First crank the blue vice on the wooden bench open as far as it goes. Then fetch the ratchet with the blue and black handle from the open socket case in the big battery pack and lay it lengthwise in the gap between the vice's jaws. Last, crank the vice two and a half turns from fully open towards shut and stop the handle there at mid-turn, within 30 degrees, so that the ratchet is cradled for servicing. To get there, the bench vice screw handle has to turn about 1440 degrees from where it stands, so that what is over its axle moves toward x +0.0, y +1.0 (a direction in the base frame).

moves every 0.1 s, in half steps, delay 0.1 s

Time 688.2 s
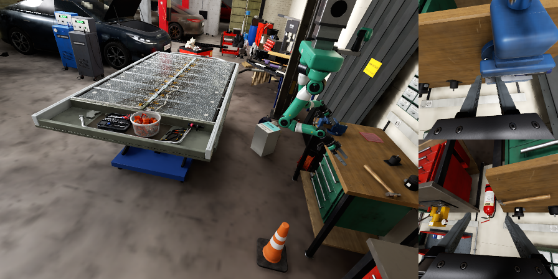C534 R746706519569556455555500584080e652671580 L817725689573566483522500598031e718672674

hold
L500500500500500500510
hold
hold
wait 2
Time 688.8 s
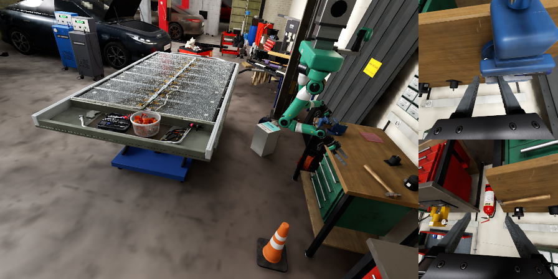C534 R746706519569556455555500584080e652671580 L817725689573566483522500598041e718672674

hold
L497492501499500497500
L494478501499500494500
L494470501498500492500
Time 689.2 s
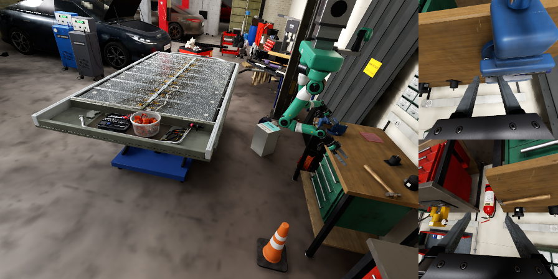C534 R746706519569556455555500584080e652671580 L817723689574565483522500598041e717672674

L496476502
hold
hold
hold
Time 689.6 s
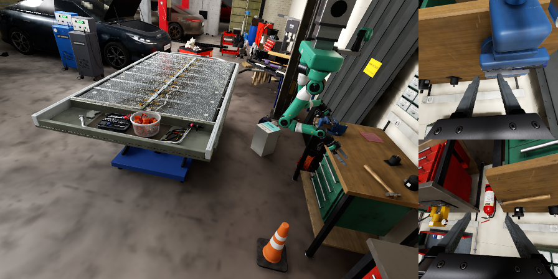C534 R746706519569556455555500584080e652671580 L816721689576563483522500598041e716672673

L472484498498492492496
L442472497497484486477
L401474503499476487500
L378490512500474493467
L373518520498476499500
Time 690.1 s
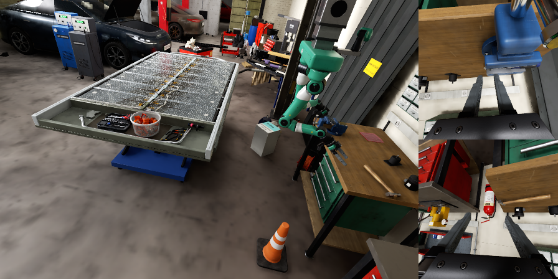C534 R746706519569556455555500584080e652671580 L803718689581558491511500599004e701676666

L381548523496482499500
L414580524493492500500
L448606523493502500500
L475624519492508504500
